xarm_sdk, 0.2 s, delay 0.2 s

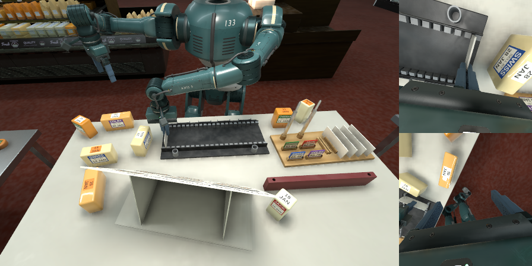R 300 -422 233, 0 1 -100, -56 -83 -1, 110. L 417 -147 55, 0 0 -100, 25 -97 0, 2. Base. Camera 894 108 595, -67 -15 -73, -20 98 -2
right.set_servo_cartesian([299.6, -421.8, 232.8, -179.5, 0.4, -34.0])
right.set_gripper_position(850)
left.set_servo_cartesian([417.2, -147.0, 54.5, -179.9, 0.0, 14.6])
left.set_gripper_position(17)
base.move(0.0, 0.0, 0.0)

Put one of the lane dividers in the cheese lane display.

left.set_servo_cartesian([417.5, -146.9, 43.2, -179.9, -0.1, 14.6])
left.set_gripper_position(0)
base.move(-0.2, -0.2, 0.0)
